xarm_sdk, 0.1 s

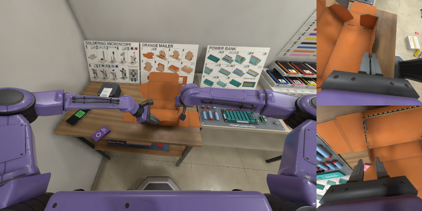R 538 -133 917, 45 0 -89, 5 100 3, 34. L 457 12 870, -1 -67 -74, -100 3 -1, 7. Base. Head 0 52. Camera 126 0 1436, 62 0 -78, 0 -100 0
right.set_servo_cartesian([538.5, -133.3, 917.2, 178.3, 26.8, 176.3])
right.set_gripper_position(307)
left.set_servo_cartesian([457.1, 12.4, 870.2, -179.4, -42.0, -92.2])
left.set_gripper_position(62)
base.move(0.0, 0.0, 0.0)
head.move(0.0, 51.6)

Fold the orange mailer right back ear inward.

right.set_servo_cartesian([542.7, -133.4, 911.1, 178.5, 26.5, 176.6])
left.set_servo_cartesian([457.0, 12.3, 869.9, -179.5, -42.1, -92.1])
left.set_gripper_position(2)
base.move(0.1, 0.0, 0.0)
head.move(0.1, 51.6)
